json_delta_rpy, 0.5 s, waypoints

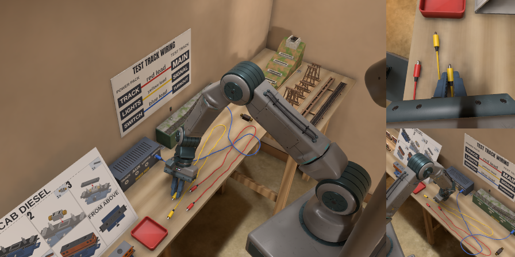R 502 241 16, -21 40 -89, 90 43 -1, 12. Camera -186 676 1104, 58 -43 -69, -59 -80 0

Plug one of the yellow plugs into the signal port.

{"arm": {"position": {"x": 27.4, "y": -32.1, "z": 71.4}, "rotation": {"roll": 0.1, "pitch": -1.0, "yaw": -25.6}, "grip": 0.00}}
